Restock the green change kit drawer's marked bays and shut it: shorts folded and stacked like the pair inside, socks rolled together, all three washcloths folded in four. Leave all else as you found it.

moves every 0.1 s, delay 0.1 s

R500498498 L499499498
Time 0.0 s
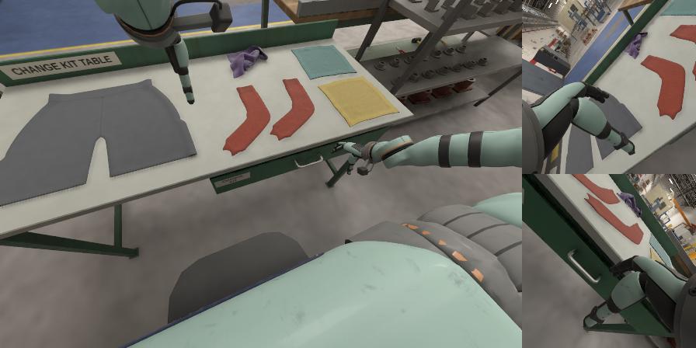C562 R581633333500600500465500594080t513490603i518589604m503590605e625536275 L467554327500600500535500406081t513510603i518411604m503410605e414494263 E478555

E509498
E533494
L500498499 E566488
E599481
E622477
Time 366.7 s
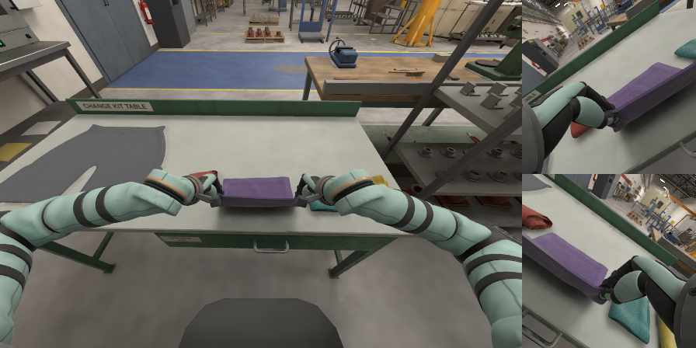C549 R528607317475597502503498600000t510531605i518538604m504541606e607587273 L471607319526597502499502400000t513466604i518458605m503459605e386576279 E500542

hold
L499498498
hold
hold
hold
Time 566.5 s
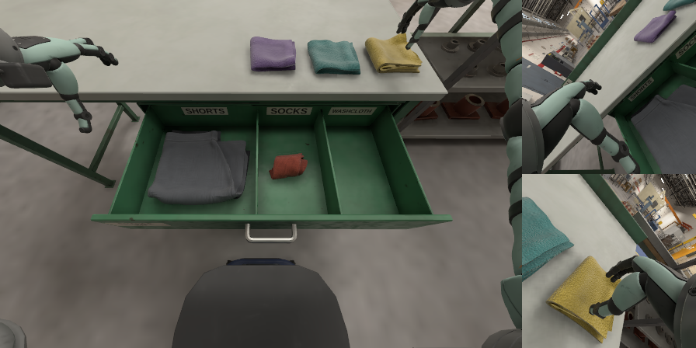C565 R600568381501600504504496600055t512506605i518573605m503574605e595542285 L433554310500600509500509400081t513531589i518390590m503390591e373548257 E500545

R500508500t500501500i500499500
R501510500t500505500i500496500m500498500
R501511500t500499500i501500500
R500512499t500499500i500501500
R499512498i500501500
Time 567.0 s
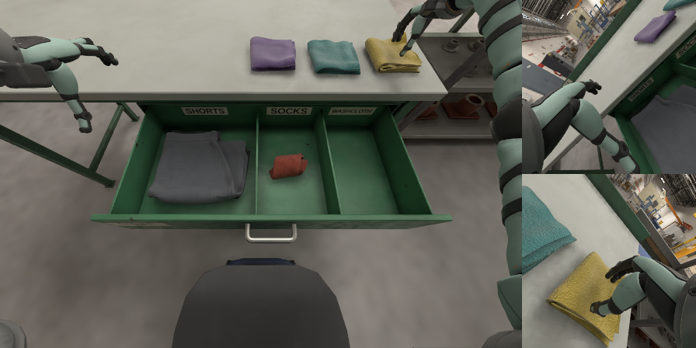C565 R600574382501600503504496600050t513508605i518571605m503572605e594544285 L433554310500600509500509400081t513531589i518390590m503390591e373548257 E500545

R500512497
R500511497
R500511498
R500509498
R500507498
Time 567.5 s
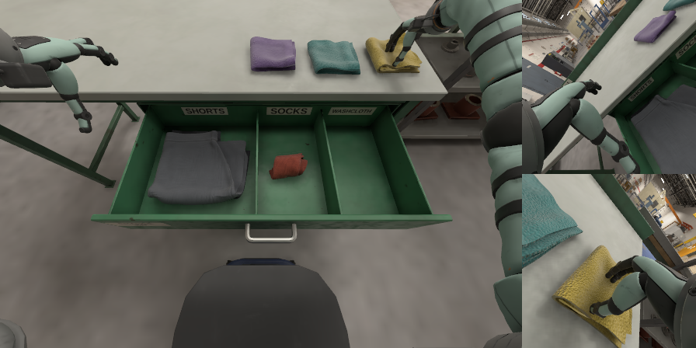C565 R600581382501600504504496600052t513507605i518571605m503571605e595548285 L433554310500600509500509400081t513531589i518390590m503390591e373548257 E500545

R500506498m500501500 L500499500
R500506498
hold
Rt501499500
hold
Rt501502500i500497500m500497501
Rt501505500i500495500m500495500
hold
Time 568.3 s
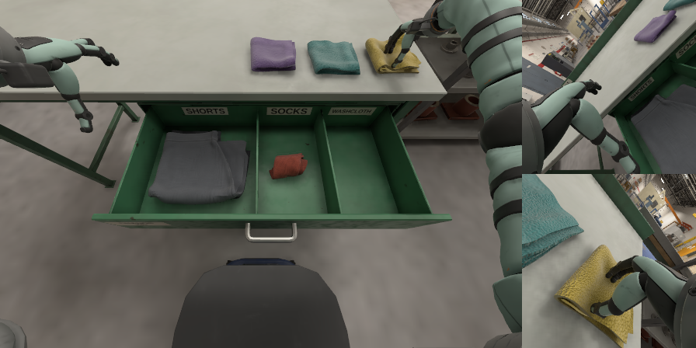C565 R600582382501600504504496600051t512508604i518572605m503572605e595549285 L433554311500600509500509400081t513531589i518390590m503390591e373549258 E500545

Ri500495500m500495500
Rt501505500i500495500m500495500
Ri500495500
Rt501505500i500495500m500495500
Rt501505500i500495500
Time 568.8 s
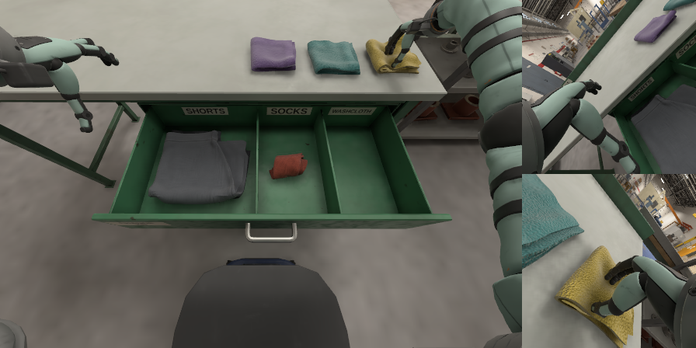C565 R600582382501600504504496600044t512509604i518566605m503566605e595549285 L433554311500600509500509400081t513531589i518390590m503390591e373548258 E500545

Ri500495500m500495500
Rt501505500i500495500
Rt501501500i500495500m500495500
Ri500495500
Ri500494500m500495500
Rm500495500
Ri500494499
Ri500493499m500495500
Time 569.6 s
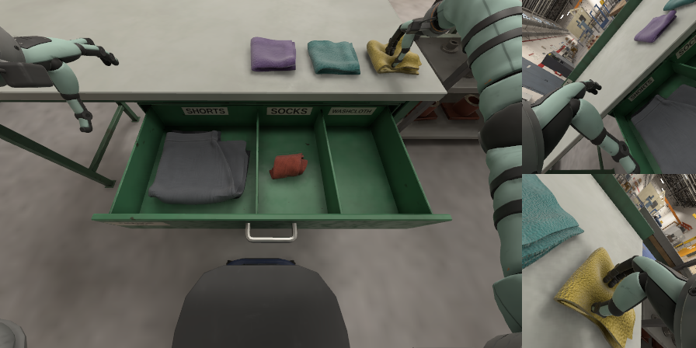C565 R600582382501600504504496600038t512509604i518559606m503559605e595549285 L433554311500600509500509400081t513531589i518390590m503390591e373548257 E500545

Rm500495500
Ri500495500
Ri500495500m500496500
Ri500495500m500496500
Ri500494499m500495500
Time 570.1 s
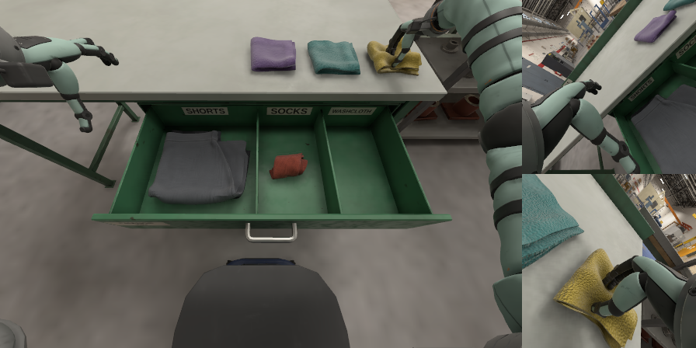C565 R600582382501600504504496600033t512508604i518554606m503554605e595549285 L433554311500600509500509400081t513531589i518390590m503390591e373548257 E500545

Ri500493499
Rm500495500
Ri500494500m500495500
Ri500500499
Ri500501499m500495500
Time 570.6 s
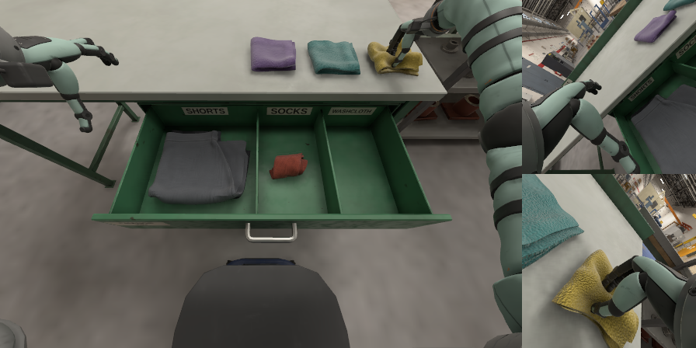C565 R600581382501600504504496600028t512508604i518549606m503548605e595549285 L433554311500600509500509400081t513531589i518390590m503390591e373548257 E500545

Rm500495500
Rt501511500i500494499m500498499
Rt503527496i499485495m501494496
Rt504541488i499477489m501489493
Rt505542484i498475486m501487493
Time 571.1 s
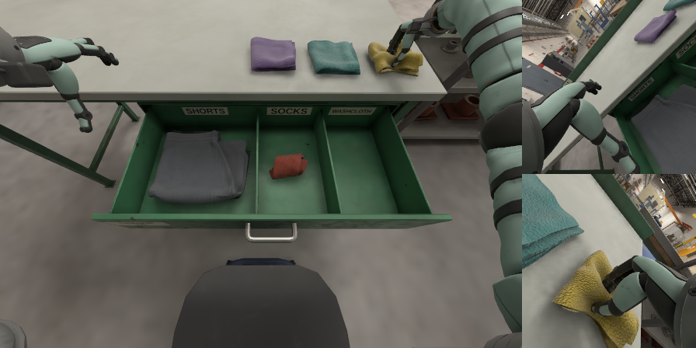C565 R600582382501600504504496600023t512511604i517547605m503546605e595549285 L433554311500600509500509400081t513531589i518390590m503390591e373548258 E500545

Rt504538485i499475487m500487495
R501505499t505537485m501487495
Rt505538484i498474487m501486494
Rt505540482i497473485m500485493
Ri497472484m501485492
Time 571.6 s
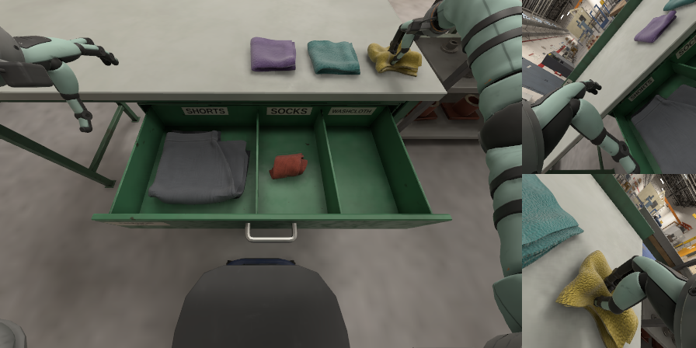C565 R600582383501600504504496600012t512518604i517543605m504542604e595549285 L433554311500600509500509400081t513531589i518390590m503390591e373548258 E500545

Rt505542481i496472483m502484492
Ri496472483m502484492
Rt505543481
R501504497t506544480
R501502497t506545480
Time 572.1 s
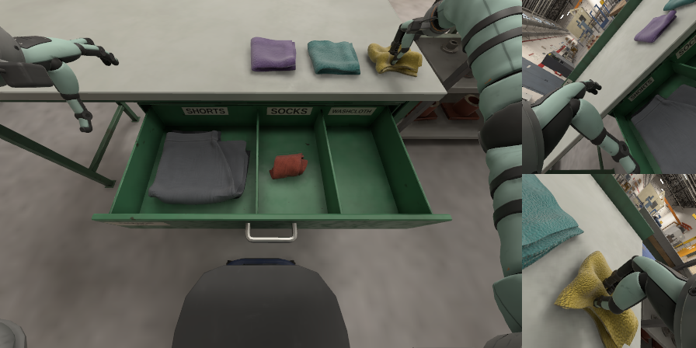C565 R600581383501600504504496600011t512516604i518540605m503539605e595549285 L433554311500600509500509400081t513531589i518390590m503390591e373548257 E500545

R501497496
R500491495
R500485494t506546479
R499481494
R498481494m502485490
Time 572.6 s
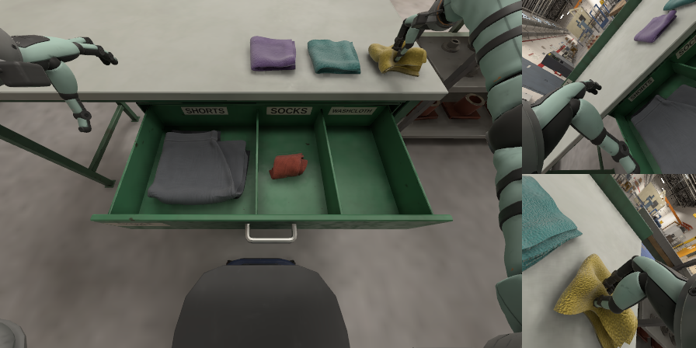C565 R600578381501600504504496600010t512516605i518540605m503539606e597548283 L433554310500600509500509400081t513531589i518390590m503390591e373548257 E500545

R499483495
R500488496
R499493497
hold
hold
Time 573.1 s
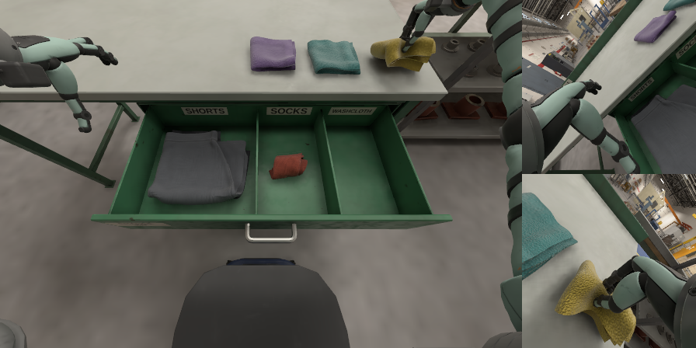C565 R599571379501600504504496600010t512517605i518540605m503540606e598545283 L433554310500600509500509400081t513531589i518390590m503390591e373548257 E500545

hold
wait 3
R500500498
hold
hold
hold
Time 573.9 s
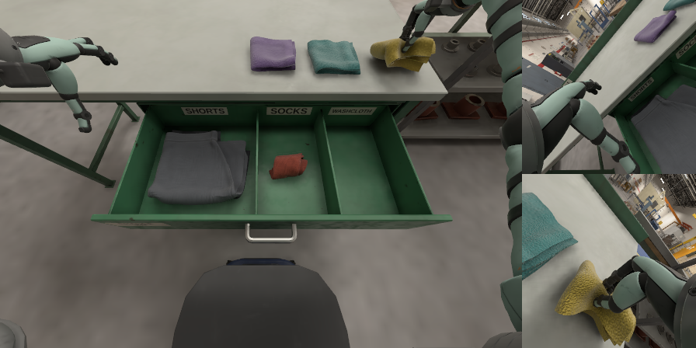C565 R599571379501600504504496600010t512517605i518540605m503540606e598545283 L433554310500600509500509400081t513531589i518390590m503390591e373548257 E500545

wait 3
R499497496
R497494493
R496491489
R495487485
R493485480499500501500
R492486477
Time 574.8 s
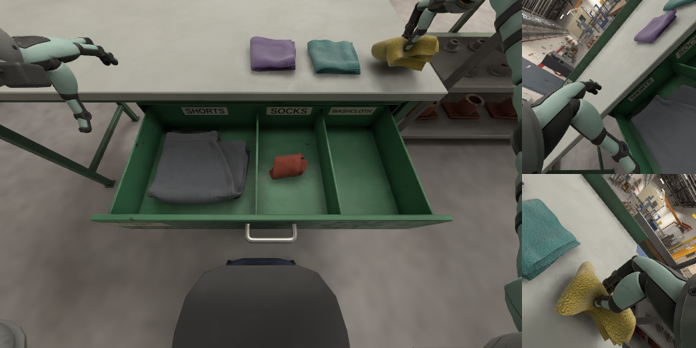C565 R598568376501600504504496600010t512517605i518540605m503540606e602546280 L433554310500600509500509400081t513531589i518390590m503390591e373548257 E500545

R491491475
R491496474
R491498473e517499483
R490500472
R490501471
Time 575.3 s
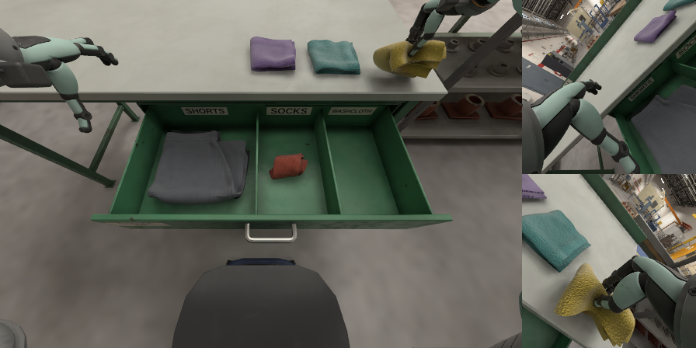C565 R592564362501600504504496600010t512517605i518540605m503540606e612546271 L433554310500600509500509400081t513531589i518390590m503390591e373548257 E500545

R490501471
R489502471
R489503471
R490503471
R491504472
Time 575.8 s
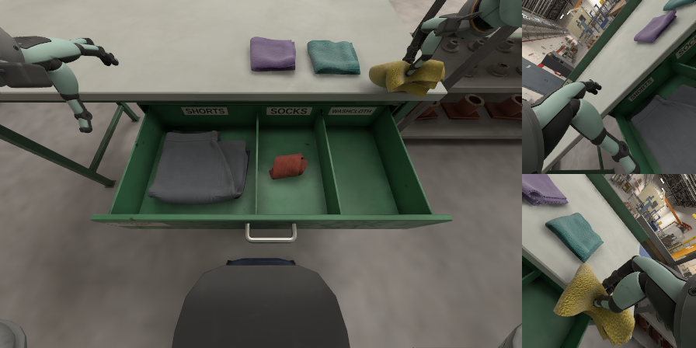C565 R586566347501600504504496600010t512517605i518540605m503540606e621544260 L433554311500600509500509400081t513531589i518390590m503390591e373548257 E500545

R492505473
R492505474
R493505475
R494506476
R495508477
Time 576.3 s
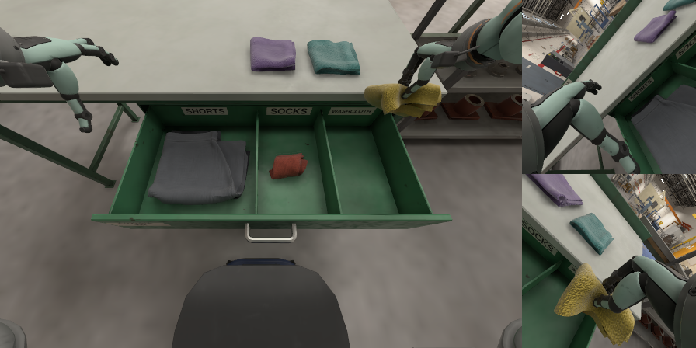C565 R581570333500600504504496600010t512517605i518540605m503540606e626540250 L433554311500600509500509400081t513531589i518390590m503390591e373548257 E500545

R495511478
R495516478
R496519478
R496522479500500500500
R496524481
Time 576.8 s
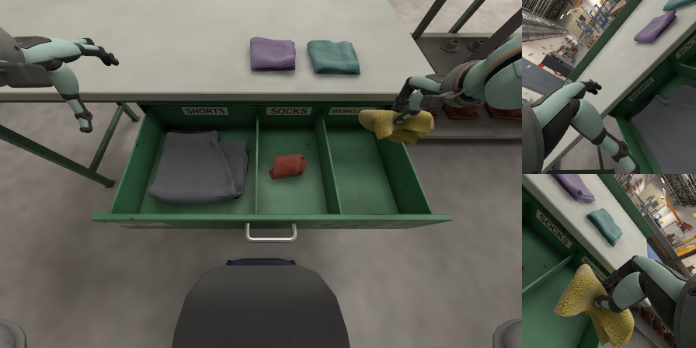C565 R578578321500600503504497600010t512517605i518540605m503540606e629537241 L433554311500600509500509400081t513531589i518390590m503390591e373548257 E500545

R497525484
R499525487
R500525491
R499524494
R499524495
